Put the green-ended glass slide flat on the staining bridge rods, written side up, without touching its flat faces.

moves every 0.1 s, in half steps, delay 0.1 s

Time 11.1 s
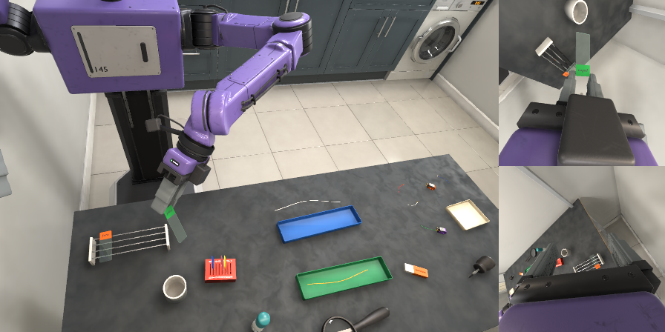C550 R411600305525573436408538508094e345540402 L470630324460579453461439431025e537581421

L435536532478526465500
L439546529478526465500
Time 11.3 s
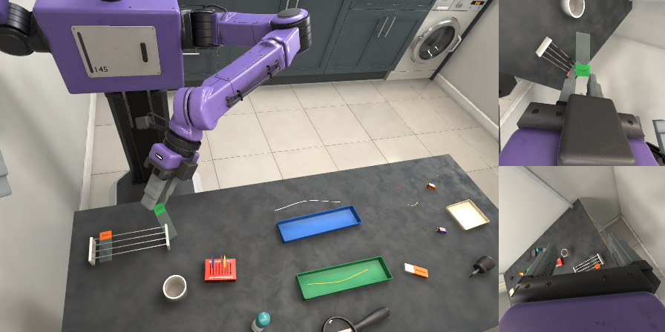C550 R411600305525573436408538508094e345540402 L464632326464579450450439438025e535579420

L441554528478526465500
L447562524480528464500
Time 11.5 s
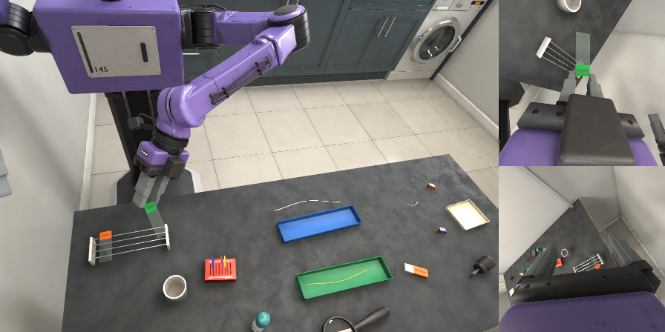C550 R411600305525573436408538508094e345540402 L460636329468579448440441446025e533577419

L452568522480528464500
L460574518483526463500
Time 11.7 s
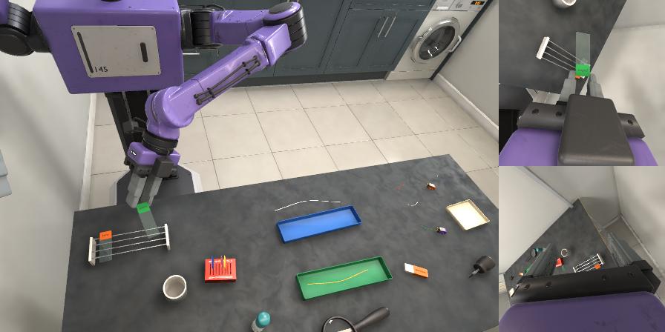C550 R411600305525573436408538508094e345540402 L455641330472579446431444454025e531575416

L465578516483526463500
L474578511483526463500
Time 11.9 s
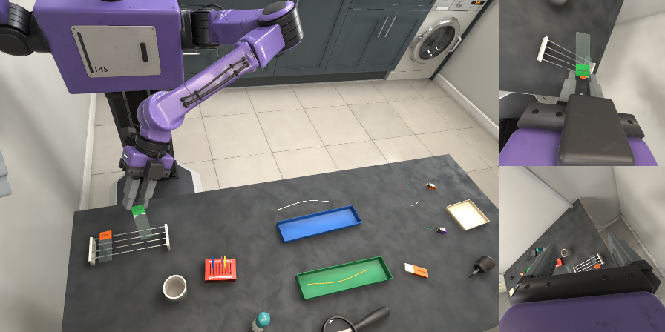C550 R411600305525573436408538508094e345540402 L452647332476579444422450462025e527574414

L479578509483526463500
L486576507485526462500
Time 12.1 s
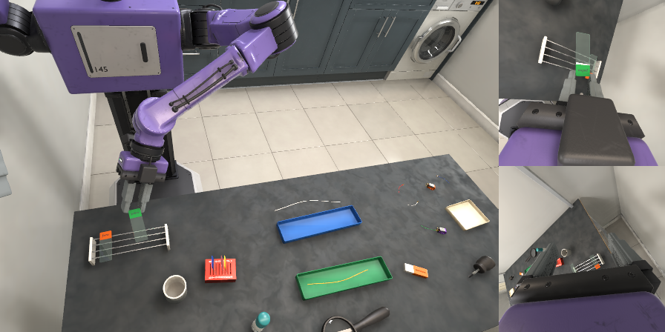C550 R411600305525573436408538508094e345540402 L450653333480579442415456470025e523574410

L491572505485526462500
L497562503488524465500
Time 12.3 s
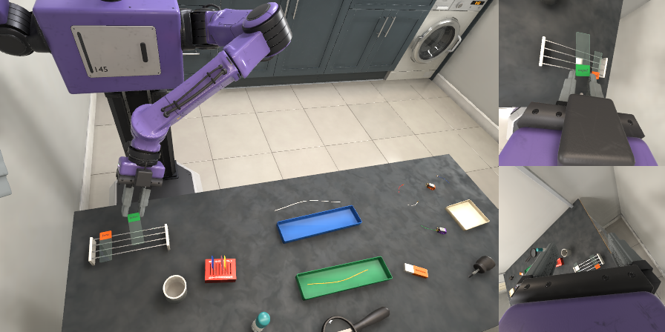C550 R411600305525573436408538508094e345540402 L449659333484578440409465478025e519574407

L497550501491520470500
L499538502493512480500
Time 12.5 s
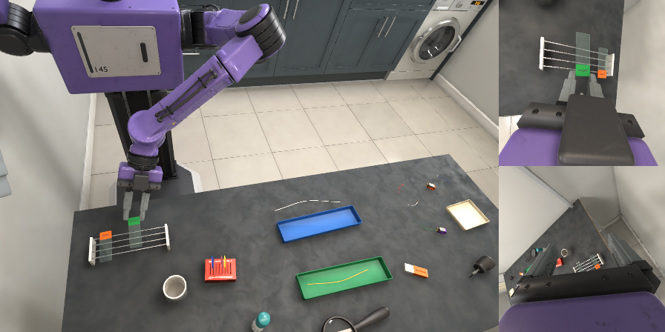C550 R411600305525573436408538508094e345540402 L448664333487577438405473486025e515574405

L499528502
L500518500
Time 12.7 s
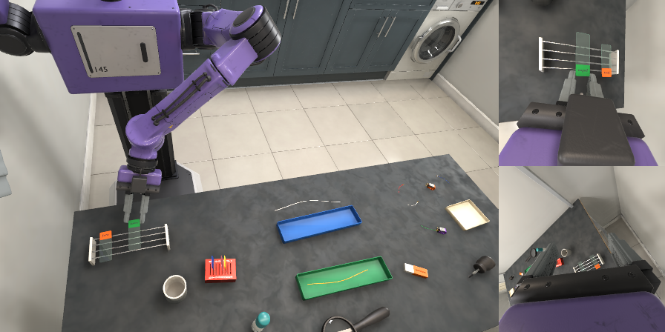C550 R411600305525573436408538508094e345540402 L448667333490577437403478490025e512575403

L500510500
hold
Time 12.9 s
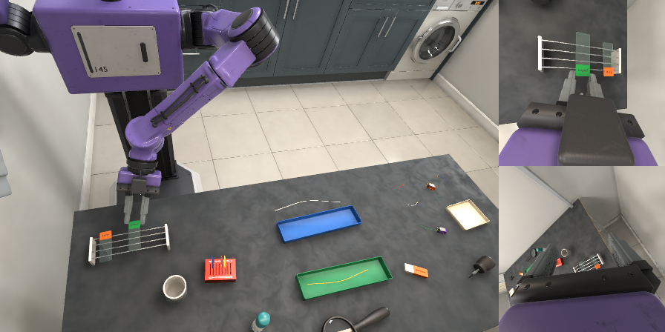C550 R411600305525573436408538508094e345540402 L448669333490577436403479490025e512575402

hold
hold
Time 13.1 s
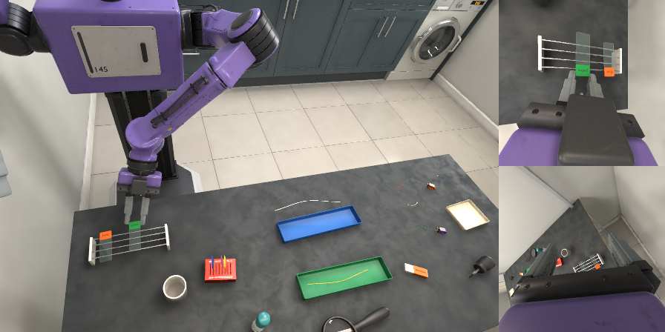C550 R411600305525573436408538508094e345540402 L448669333490577436403479490025e511576402

L501512498e502514494
L499522497498498499500e500522489
L502528496
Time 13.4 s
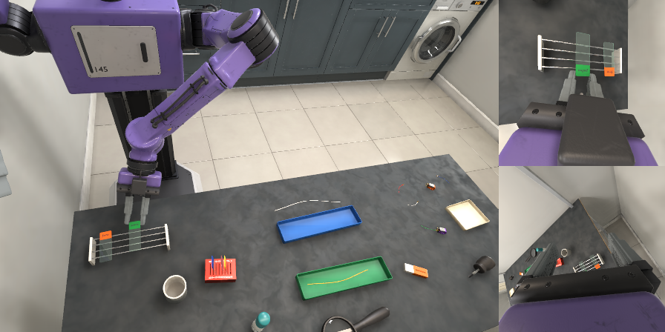C550 R411600305525573436408538508094e345540402 L448669333490577436403479490025e511576402

R500500500 L501526498
L501520498500498500500
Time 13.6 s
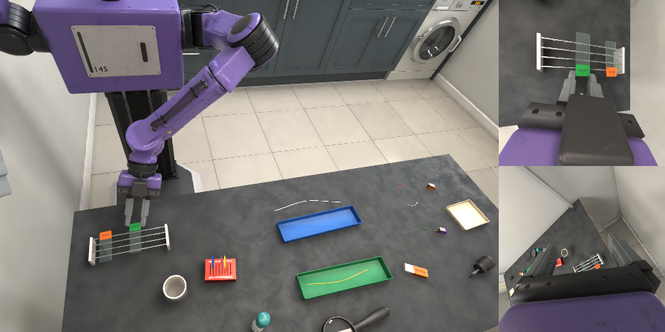C550 R411600305525573436408538508094e345539402 L448672333491576436403479490025e511578401

L500514500
hold
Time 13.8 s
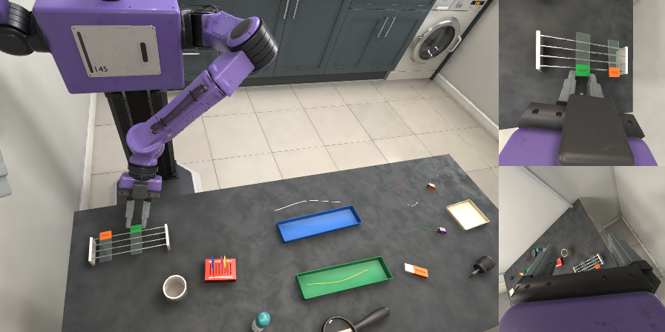C550 R411600305525573436408538508094e345539402 L448673333491576436403480489025e511580400

hold
hold
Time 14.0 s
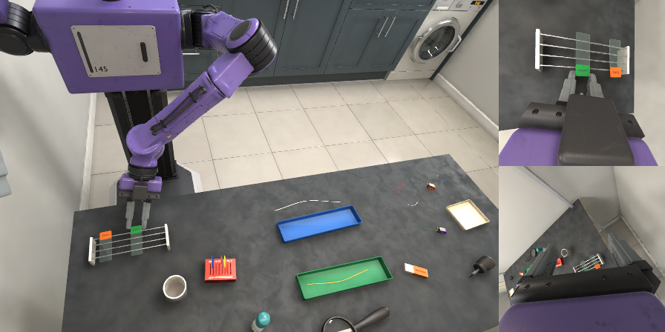C550 R411600305525573436408538508094e345539402 L448674333491576436403480489025e511580400

hold
hold
L500500500500500500519
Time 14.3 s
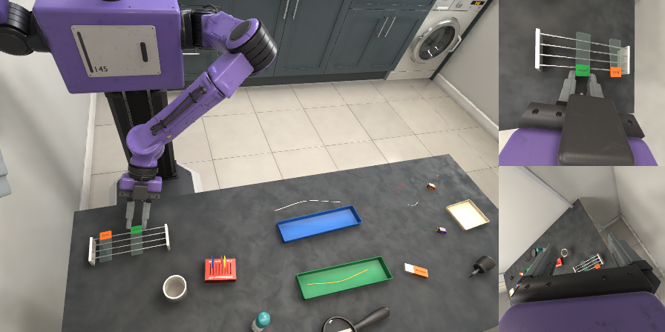C550 R411600305525573436408538508094e345539402 L448674333491576436403479489025e511580400

hold
hold
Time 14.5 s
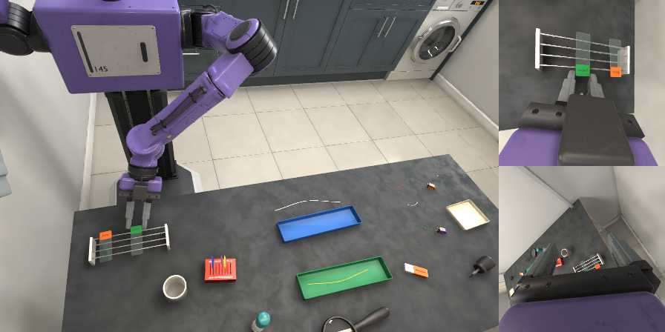C550 R411600305525573436408538508094e345539402 L448674333491576436403479489042e511580400

L500500500
L499498502
L500494506
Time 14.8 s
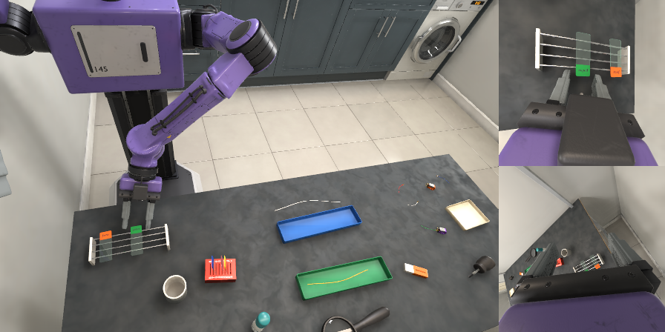C550 R411600305525573436408538508094e345539402 L448674333491576436403479489044e511580400

L501482513
L504464528
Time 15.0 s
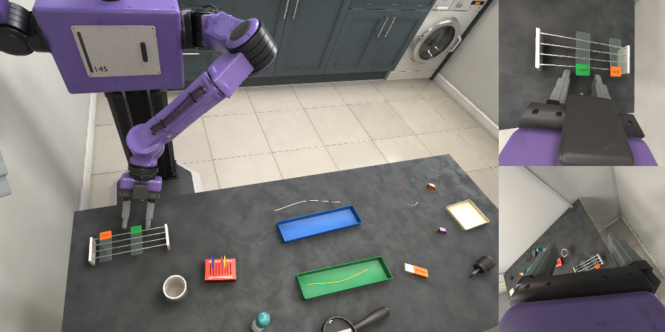C550 R411600305525573436408538508094e345539402 L448674333491576436403479489044e511580400

L506438539
L509414553
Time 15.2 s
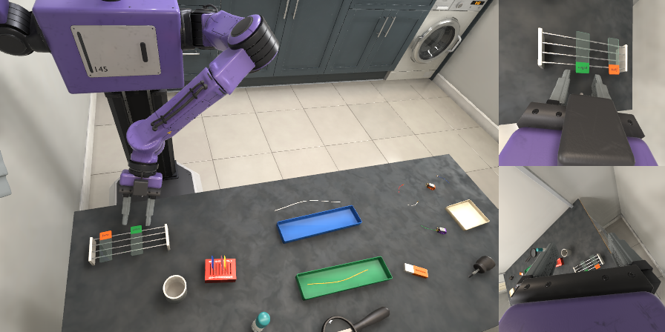C550 R411600305525573436408538508094e345539402 L449671335491576436403479489044e512579401

L508402555
L507406551
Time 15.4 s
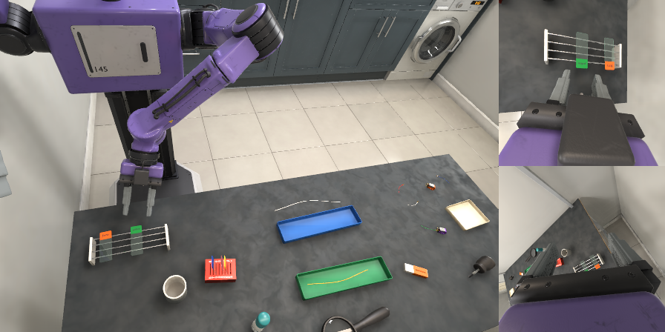C550 R411600305525573436408538508094e345539402 L449664339491576436403479489044e514574404

L505428536
L502458520
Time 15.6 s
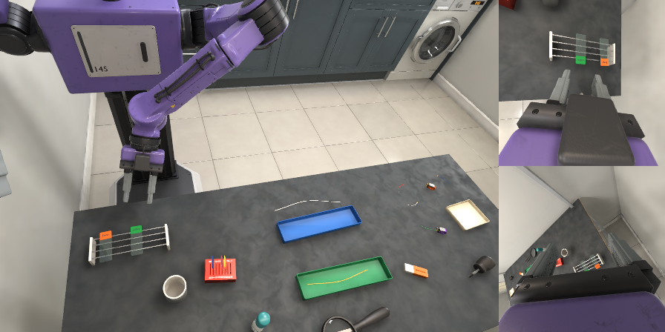C550 R411600305525573436408538508094e345539402 L450657344491576435403479489044e516568409

hold
hold
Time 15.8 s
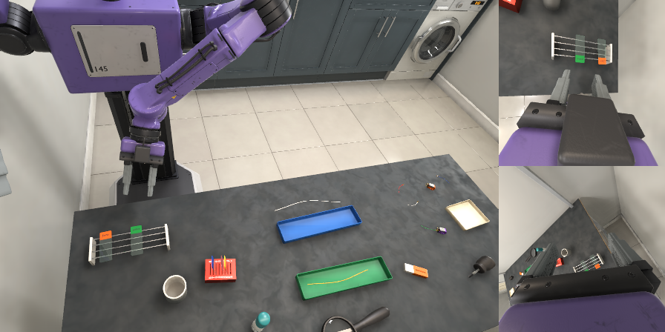C550 R411600305525573436408538508094e345539402 L450653345491576436403479489044e517565412

hold
hold
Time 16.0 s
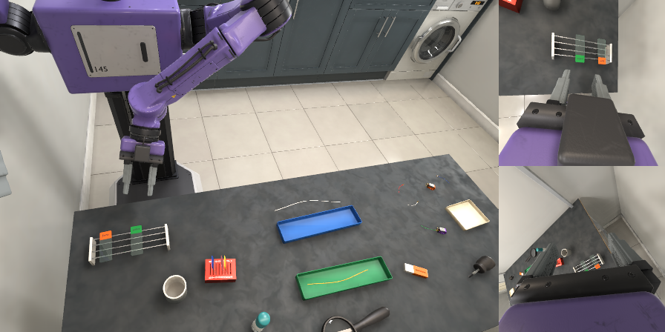C550 R411600305525573436408538508094e345539402 L450653345491576436403479489044e517564412

hold
hold
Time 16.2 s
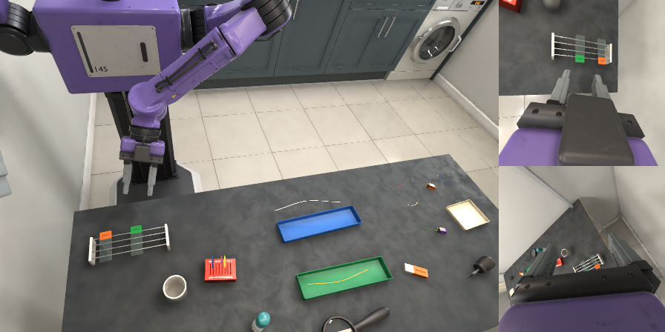C550 R411600305525573436408538508094e345539402 L450653345491576436403479489044e517564412

hold
hold
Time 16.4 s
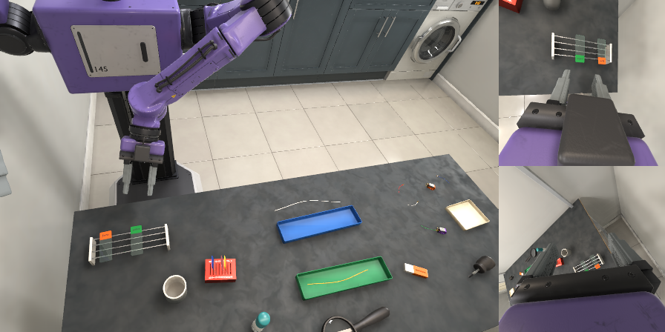C550 R411600305525573436408538508094e345539402 L450653345491576436403479489044e517564412

hold
hold
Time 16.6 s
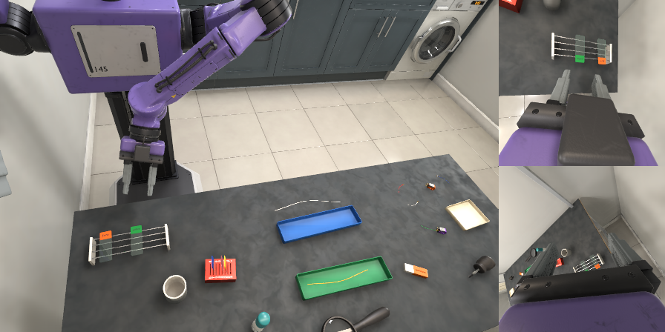C550 R411600305525573436408538508094e345539402 L450653345491576436403479489044e517564412

done
